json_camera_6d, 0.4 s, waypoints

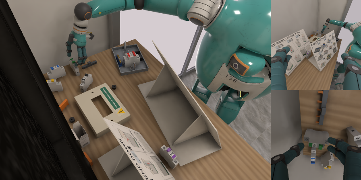R -295 -152 939, -35 72 60, 70 63 -34, 59, tips 0 -38 145, 12 37 146, -12 37 146. L 449 74 397, -84 -11 52, 45 -68 58, 126, tips 0 75 145, 12 -74 147, -12 -74 147. Base. Camera 739, 7 -62 -78
{"right": {"position": [-0.295, -0.152, 0.939], "rotation": [0.624, -0.300, 0.722, 0.698, 0.629, -0.342], "gripper": 0.059, "thumb": [0.000, -0.038, 0.145], "index": [0.012, 0.037, 0.146], "middle": [-0.012, 0.037, 0.146]}, "left": {"position": [0.449, 0.074, 0.397], "rotation": [-0.293, -0.720, -0.629, 0.448, -0.684, 0.575], "gripper": 0.126, "thumb": [0.000, 0.075, 0.145], "index": [0.012, -0.074, 0.147], "middle": [-0.012, -0.074, 0.147]}, "base": [0.000, 0.000, 0.000]}

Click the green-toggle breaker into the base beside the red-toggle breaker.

{"right": {"position": [-0.297, -0.146, 0.947], "rotation": [0.624, -0.299, 0.722, 0.698, 0.629, -0.342], "gripper": 0.059, "thumb": [0.000, -0.039, 0.145], "index": [0.012, 0.038, 0.146], "middle": [-0.012, 0.037, 0.146]}, "left": {"position": [0.449, 0.074, 0.397], "rotation": [-0.293, -0.721, -0.629, 0.448, -0.684, 0.575], "gripper": 0.126, "thumb": [0.000, 0.075, 0.145], "index": [0.012, -0.074, 0.147], "middle": [-0.012, -0.074, 0.147]}, "base": [0.000, 0.000, 0.000]}
